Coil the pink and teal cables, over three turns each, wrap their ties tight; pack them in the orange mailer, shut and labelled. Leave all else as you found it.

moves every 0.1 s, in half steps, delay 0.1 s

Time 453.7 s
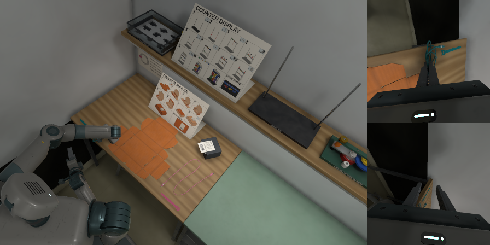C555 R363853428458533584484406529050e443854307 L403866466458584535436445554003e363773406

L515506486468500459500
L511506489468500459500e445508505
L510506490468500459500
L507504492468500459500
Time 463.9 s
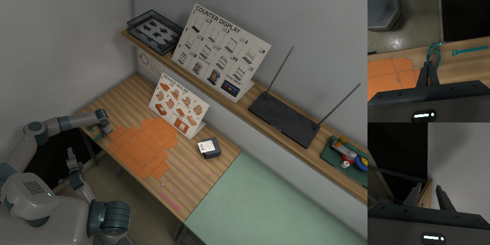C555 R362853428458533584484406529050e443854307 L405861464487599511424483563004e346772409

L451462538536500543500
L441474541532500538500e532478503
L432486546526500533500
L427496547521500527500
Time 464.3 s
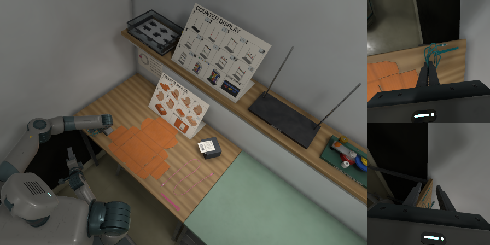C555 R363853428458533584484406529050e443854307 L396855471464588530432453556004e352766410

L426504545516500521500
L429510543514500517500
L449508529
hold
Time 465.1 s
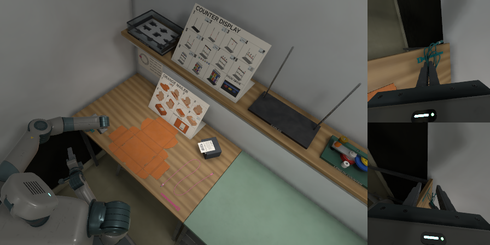C555 R363853428458533584484406529050e443854307 L382857480453579539440439551004e351767409

L497516500
L494532502498500497500
L496544501495502494500
L497540500491500489500
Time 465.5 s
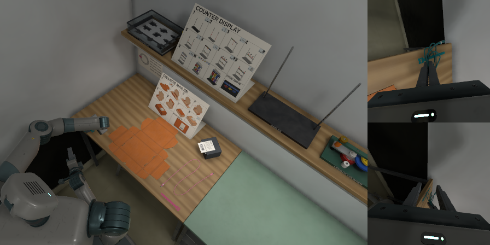C555 R363853428458533584484406529050e443854307 L382861480453580538439440551004e351769409

L502532496484500479500
L504522495477500470500
L505512494472500464500e460500501
L507508492469500461500
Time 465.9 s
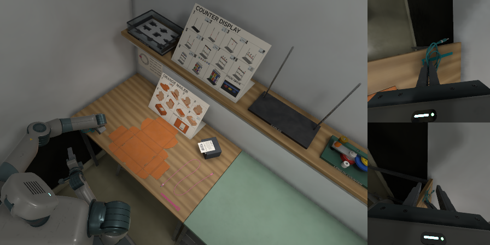C555 R363853428458533584484406529050e443854307 L382866480464588530432453557004e348773409

L510504490468500459500
L510502490468500459500
L510502490469500461500
L510502490472500464500
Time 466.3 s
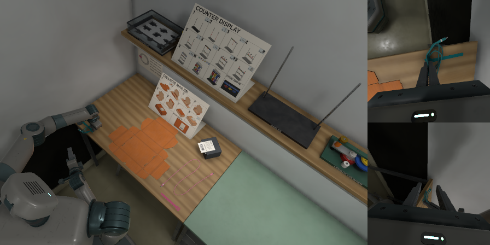C555 R362853428458533584484406529050e443854307 L383868479486598511425482563004e342773409

L507500492480500475500
L505500494
hold
hold
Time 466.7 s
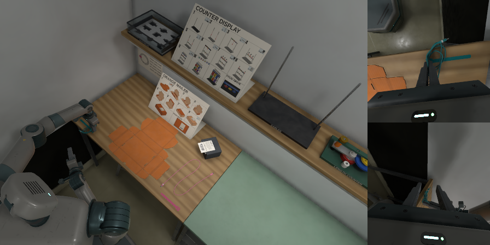C555 R362853428458533584484406529050e443854307 L384868478500600500423500564004e342776408

hold
hold
hold
hold
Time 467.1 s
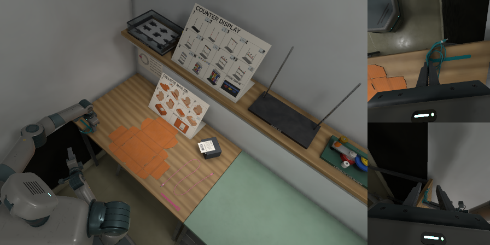C555 R362853428458533584484406529050e443854307 L384868478500600500423500564004e342776408

R508504507500500500530 L503500498500502500500
R512512516 L505504496
R518518524 L505506496
R520520525 L503506498
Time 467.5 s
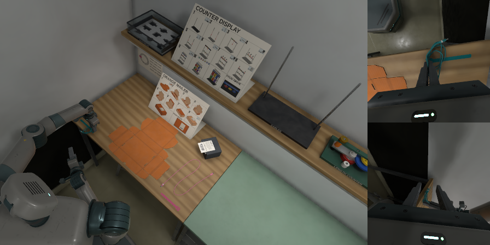C555 R364855429458533584483406529050e443854308 L385869478500600500424500565004e343776408

R520520525
R518518526 L501502494500502500500
R517516528 L497502490500508500500
R517516528 L494502482500516500500
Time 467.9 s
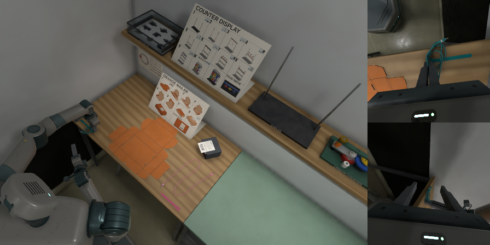C555 R367858434458533584484406529080e446854311 L385869478500600500424500565004e344777408

R518516526 L490502477500520500500
R518514526500500500509 L488502474500524500500
R517514528e520498532 L488502474500524500500
R516514531 L488502474500524500500
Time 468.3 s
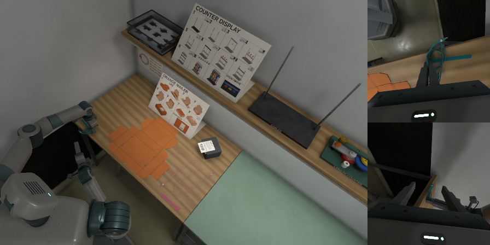C555 R370861439458533584484406529089e449854315 L384869475500600500433500574004e338777408

R516514531 L488504474500524500500
R516512531 L488504474498524501500
R518512529 L486504475498524501500e479496499
R516512531 L488504474498524501500
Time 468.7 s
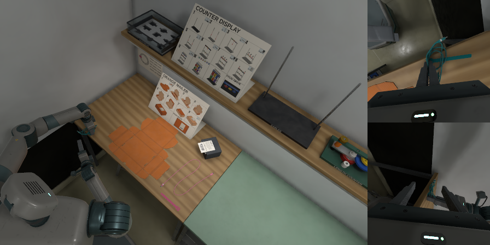C555 R372864445458533584484406529089e452854320 L382869472500600501444499583004e332776407

R516510531 L488504474497522500500
R515510532 L488504474497522500500
R515510532 L490504480
R513510530 L493504488500508500500
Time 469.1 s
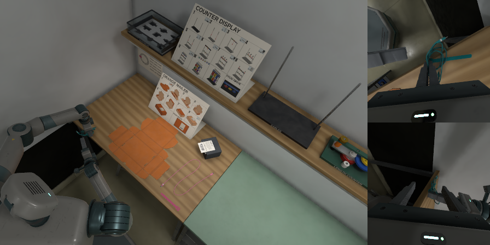C555 R375866450458533584484406529089e454853324 L380869468500600500455500589004e327775407

R510506520 L497504492
hold
hold
hold
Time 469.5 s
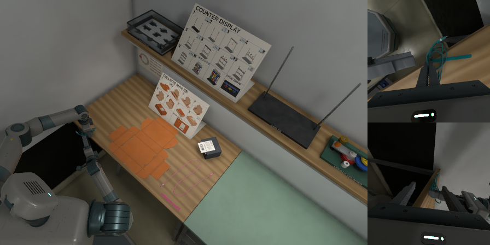C555 R377867454458533584484406529089e455853328 L380869468500600501457500590004e325775407

hold
R499492511508502504475
R497488522516504511467
R495486532521506514500
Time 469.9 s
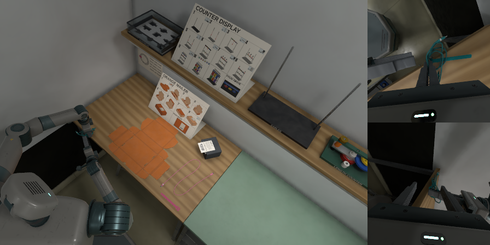C555 R377867455458531585485405527065e454853328 L380869468500600500457500590004e325775407

R490486536521506514500
R487486538519504511500
R485490539516502508500
R485492537
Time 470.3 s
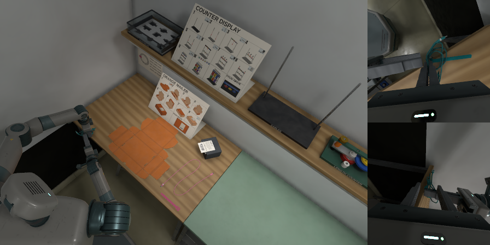C555 R375865461459517589493402516056e446852327 L380869467500600500457500590004e325775407

R487494533e485490537
R490496526e494490535
R492498519e501492530
hold
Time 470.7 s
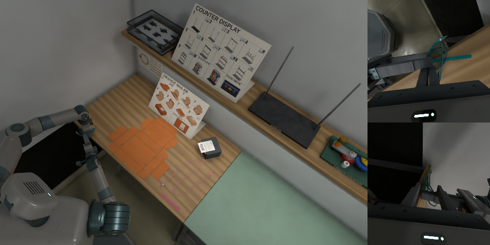C555 R373864467458514590494401512056e443850332 L380869467500600500457500590004e325775407

hold
hold
hold
L500498497500500500500
hold
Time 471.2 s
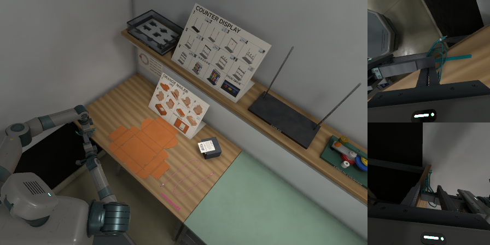C555 R372864468458514590494401513056e443850333 L380869467500600500457500590004e325775407

hold
hold
R502498499500500500494 L500498497500500500508
R502500499500500500483
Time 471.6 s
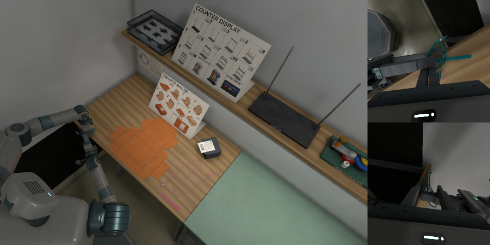C555 R372864468458514590494401513053e443850334 L380869468500600500457500590004e325775407

R500504497
R502508496501500502491
R502512496
R502512496500500500490e502498506
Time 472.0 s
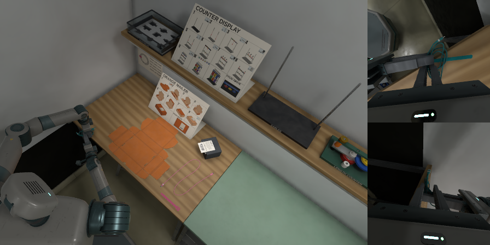C555 R372865468458514590494401513031e442850333 L380869467500600500457500590012e325775407

R502512496500500500490e506498508
R503512498500500500492
R505512496
R505510496
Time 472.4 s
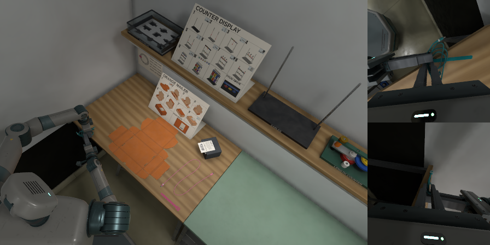C555 R372867468458514590494401512014e443850334 L380869467500600500457500590012e325775407

hold
R503504498
hold
R502498499500500500503
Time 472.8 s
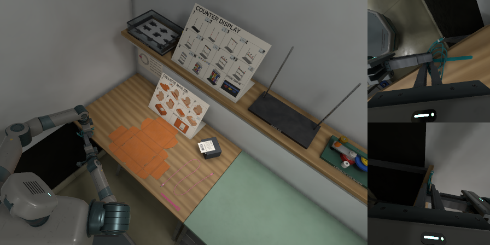C555 R372868468458513590494401512014e442850333 L380869467500600500457500590012e325775407

hold
hold
hold
hold
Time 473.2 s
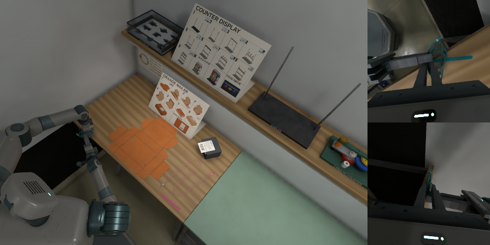C555 R372868468458514590494401512017e442850333 L380869468500600500457500590012e325775407

R502496499500500500497
R502496499500500500496 L500500497
R503498498 L499502496
R505498496500500500503 L498504494500502500500
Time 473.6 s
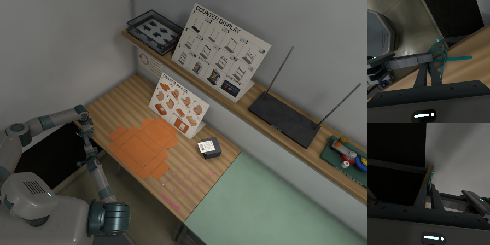C555 R372868468458514590494401512013e443850333 L380869468500600500457500590012e325775407

R505498496500500500497
hold
R504500499 L498504497498500501500
hold
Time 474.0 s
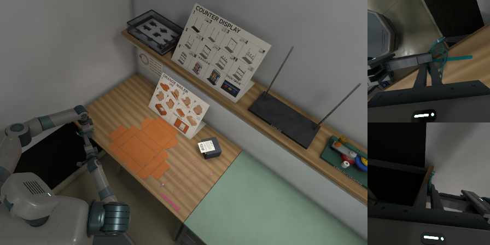C555 R372868467458514590494401512011e443850333 L380869467501600501458500591012e325775407

R504500499498502501494
R505502496498502501494
hold
hold
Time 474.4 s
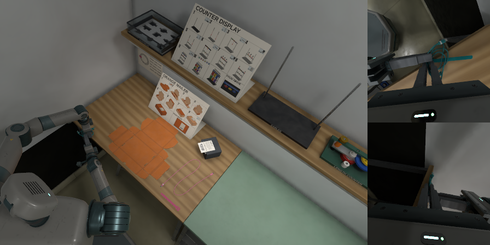C555 R372868467458514590494401513006e443850334 L380869467500600500458500591012e325775407

hold
R505502496500500500490
hold
hold
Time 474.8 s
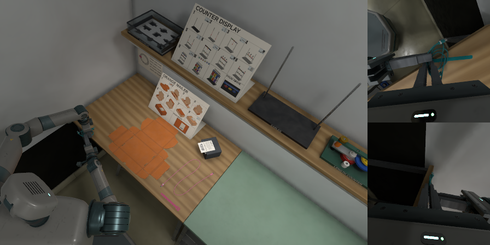C555 R372868467458514590494401512005e443850333 L380869467500600500458500591012e325775407

R504502499
hold
hold
hold
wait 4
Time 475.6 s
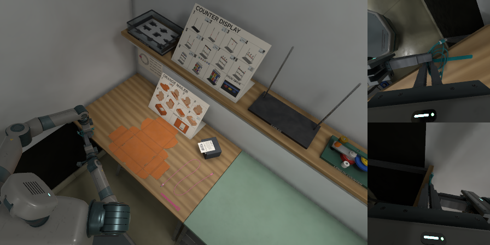C555 R372868467458514590494401512005e443850334 L380869467500600500458500591012e325775407

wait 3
L498498497
L498492497500500500508
L499490498
L499484498
L502474496
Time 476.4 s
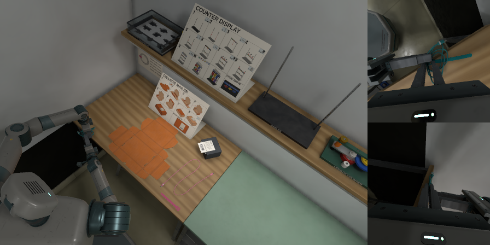C555 R373869467458514590494401513005e443850333 L379869467500600500458500591020e325775407

L502460496
L500446497
L499434498
R500498497 L493424508
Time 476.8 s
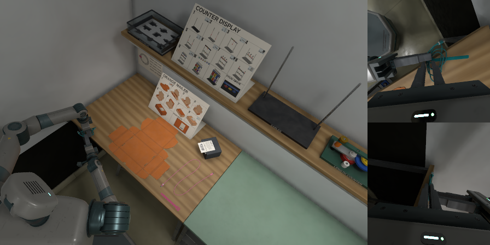C555 R373869467458514590494401513005e443850333 L379863467500600500458500591020e323772407

L491422515
L492440516e506466508
hold
hold
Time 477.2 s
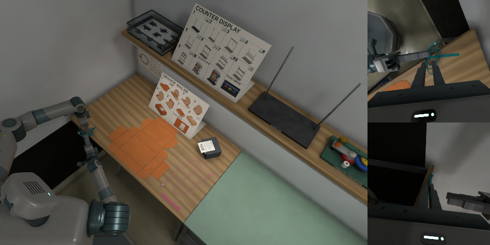C555 R373869467458514590494401513005e443850333 L378851469500600500458500591020e321765408

hold
hold
hold
R504490495 L481474508500500500480
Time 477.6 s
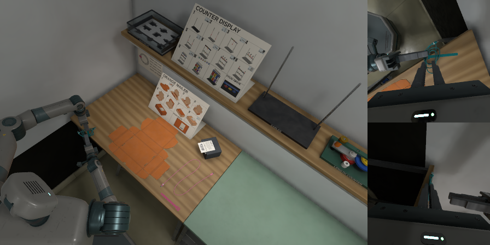C555 R373869467458514590494401513005e443850333 L378850470500600500458500591020e321764408

R505480491 L459448516
R509462483 L441428525
R512446473 L438424528
R519420460 L438426528
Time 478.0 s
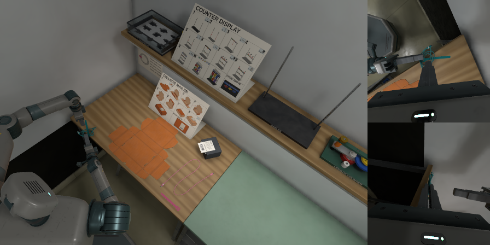C555 R374865466458514590494401513005e445850333 L371842473501600500458500591000e318760408

R525398450499500498500 L439426530
R535388450489496489500 L440428527
R544388456478492474500 L444428526e493460501
R555394460467488465500 L460436514500492500500
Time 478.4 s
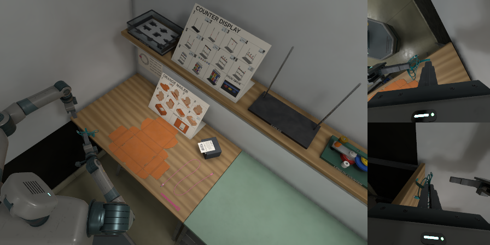C555 R378848458458519589491402516005e457852332 L360829479501600500458500591000e313754408

R560398460464486460500 L482446504500482500500
R568398460462486458500 L498454494500476500500
R570394460462488458500e541422643 L503454490499472498500
R572392459460488458500e521406651 L501454489499472498500
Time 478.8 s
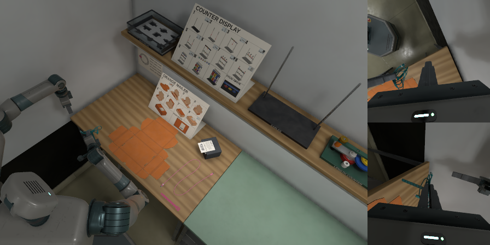C555 R388831452459546579468412534005e473844351 L357820480501600500449500586000e311748407

R573394461458488456500e505392653 L501456489500472497500
R563410466462488458500 L503464490500478497500
R549430475466490463500 L502470493500482497500
R535444480469490466500 L502476493499486498500
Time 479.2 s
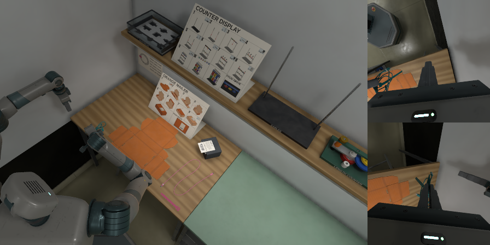C555 R400815445468570563446432549005e476828375 L357813479502600500436501577000e309745407

R528448483471490469500e501390596 L502478493499486498500
R523450487479478466500e554354602 L503474490499484498500
R518454491489456460500e596324597 L503468490499480498500
R512460496498432458500e607312579 L504460489499476498500
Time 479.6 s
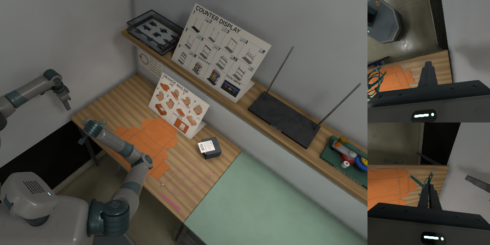C555 R404806443479584550429452552005e477810391 L357810478504600500429503571000e308743406

R504462499504418459500e601310558 L504456489499474498500
R500466503506412459500e575330541 L504454489500472497500
R498468507509410460500e545372526 L501456489500472497500
R495470509509408460500 L501456489500472497500
